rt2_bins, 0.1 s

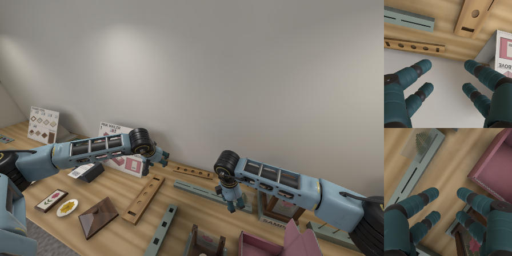R 470 -9 1007, 11 -19 -98, -81 -58 2, 22, tips 19 -19 131, 19 19 131, -19 19 131, -19 -19 130. L 504 345 1071, 46 11 -88, -24 97 0, 41, tips 19 29 131, 19 -29 131, -19 -29 131, -19 29 131. Base. Head 21 30. Camera 138 34 1522, 81 30 -51, 35 -94 0

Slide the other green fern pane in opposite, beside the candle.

0 144 117 127 128 127 105 205 128 128 128 128 128 128 128 128 128 128 128 128 128 128 128 128 128 128 160 128 128 128 128 128 128 128 128 128 128 128 128 128 128 128 128 128
